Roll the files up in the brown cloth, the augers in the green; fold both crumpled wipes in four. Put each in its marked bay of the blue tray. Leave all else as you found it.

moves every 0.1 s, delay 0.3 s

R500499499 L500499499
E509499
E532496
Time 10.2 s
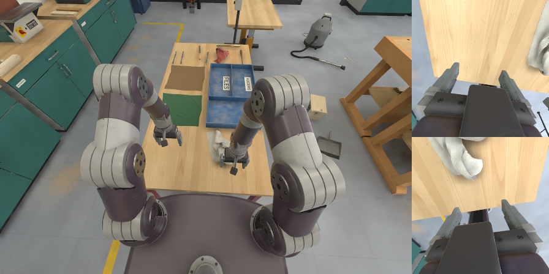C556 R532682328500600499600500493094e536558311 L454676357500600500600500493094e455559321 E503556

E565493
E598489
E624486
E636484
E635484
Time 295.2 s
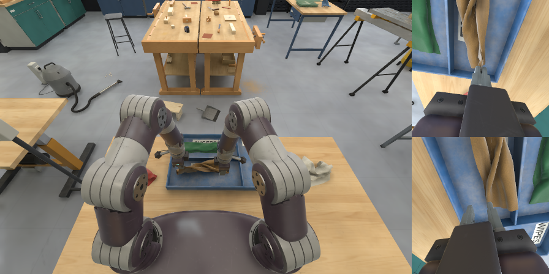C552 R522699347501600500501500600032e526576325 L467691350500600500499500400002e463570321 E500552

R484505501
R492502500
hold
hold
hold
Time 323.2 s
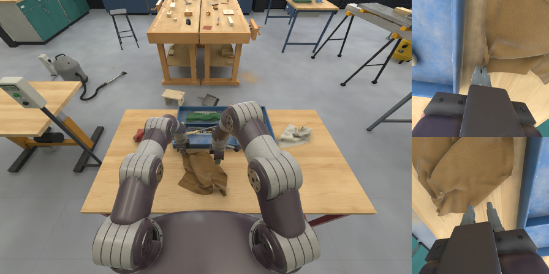C552 R516699363500600501501499600030e526582328 L465716387500600500499500400002e461607340 E500552

R499502498500513500500
R499503499500516500500
R499504499500518500500
R498504498500518501500
R498503498500518501500
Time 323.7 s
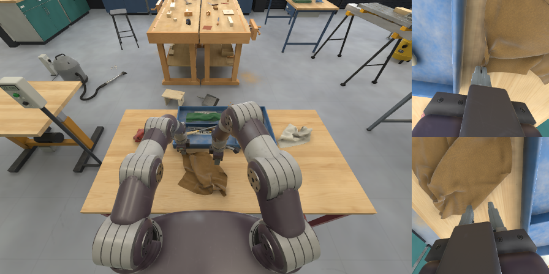C552 R516700362500600500513500599035e526582329 L465716387500600500499500400002e461607340 E500552

R499503498500518500500
R499504498501518500500
R498504498501518500500
R499504498500518500500
R499504498500518500500
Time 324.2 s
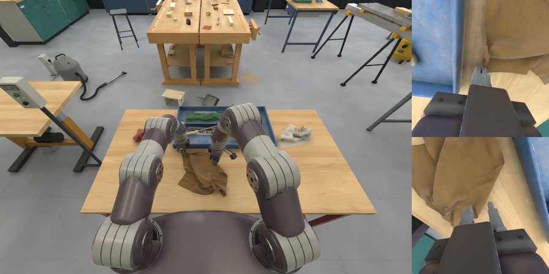C552 R515702362500600500542500591035e525584329 L465716387500600500499500400002e461607340 E500552

R499503498500518501500
R499503498500518501500
R499504498500518500500
R499504498500518500500
R499503499500518500500
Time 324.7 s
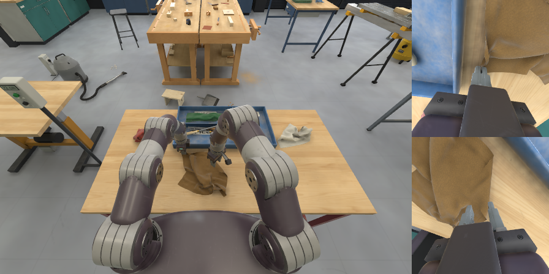C552 R514705362500600500573500569035e524586329 L465716387500600500499500400002e461607340 E500552

R498503499500518500500
R498503499500518501500
R499504498500518501500
R499504498500518500500
R499504498500518500500
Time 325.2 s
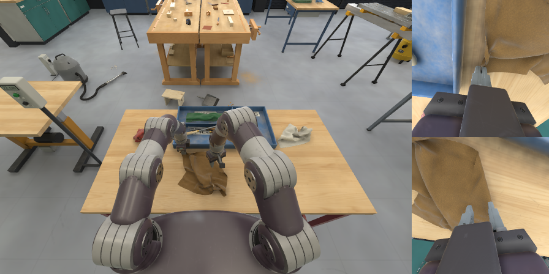C552 R514707361500600500590500543035e523588330 L465716387500600500499500400002e461607340 E500552

R499503498501518500500
R499503498501518500500
R498503498500518500500
R498505499500518501500
R499509499500513501500
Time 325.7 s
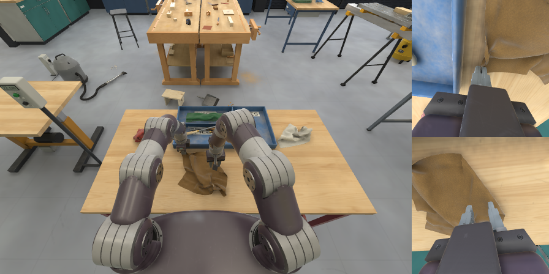C552 R513710361500600500600500506035e523590330 L465716387500600500499500400002e461607340 E500552

R500514498500508500500
R500516499
R500515499
R500510499
R500505499
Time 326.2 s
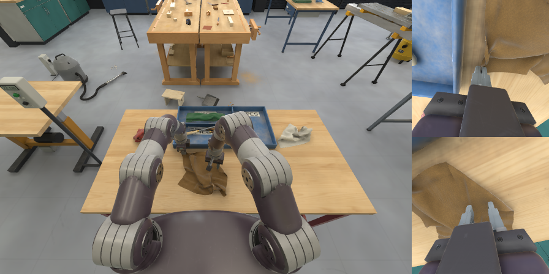C552 R512713361500600500598500480035e522595331 L465716387500600500499500400002e461607340 E500552

hold
R501500499
hold
hold
R500499499500500500497
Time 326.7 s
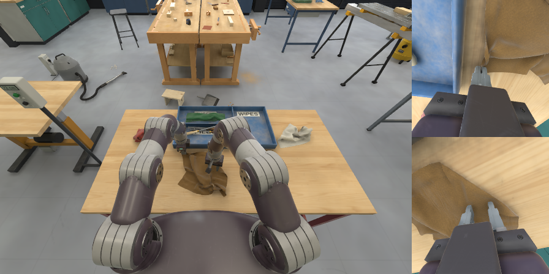C552 R512719361500600500598500478035e522599332 L465716387500600500499500400002e461607340 E500552

hold
R500499499500500500497
hold
R501499499500500500497
hold
R500500499500500500497
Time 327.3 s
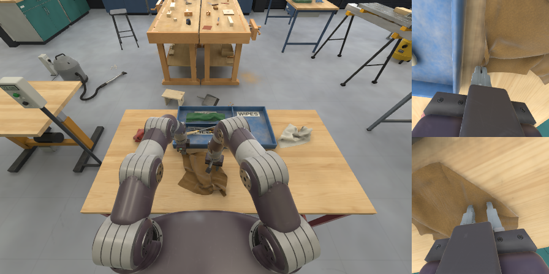C552 R512719361500600500598500478030e522599332 L465716387500600500499500400002e461607340 E500552

hold
R500499499500500500497
hold
R500499499501500500497
hold
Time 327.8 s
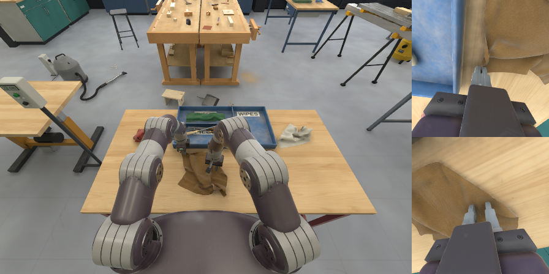C552 R512719361500600500598500478021e522599332 L465716387500600500499500400002e461607340 E500552

R501499499500500500497
hold
R500500499500500500497
hold
R500499499500500500497
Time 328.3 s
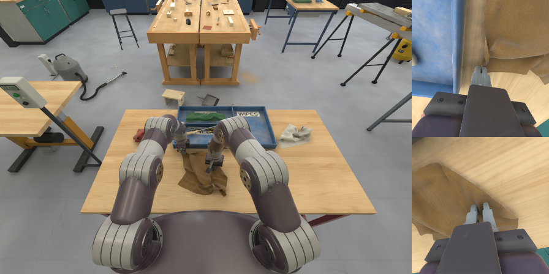C552 R512719361500600500598500478015e522599332 L465716387500600500499500400002e461607340 E500552

hold
R501499499500500500497
hold
R500499499500500500497
hold
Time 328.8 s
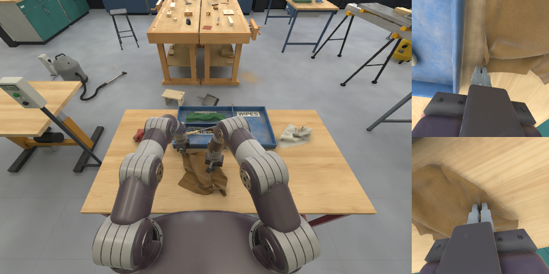C552 R512719360500600500598500478009e521599332 L465716387500600500499500400002e461607340 E500552

hold
R500500500500500500507
hold
R501499499
hold
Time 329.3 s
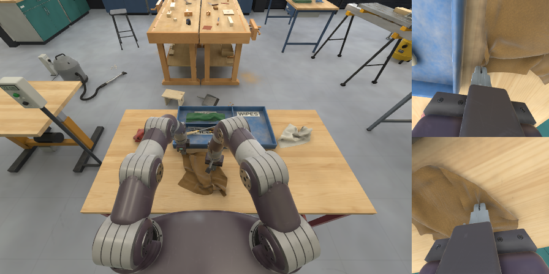C552 R512719360500600500598500478002e521599332 L465716387500600500499500400002e461607340 E500552

hold
hold
R500499499501500500490
hold
hold
hold
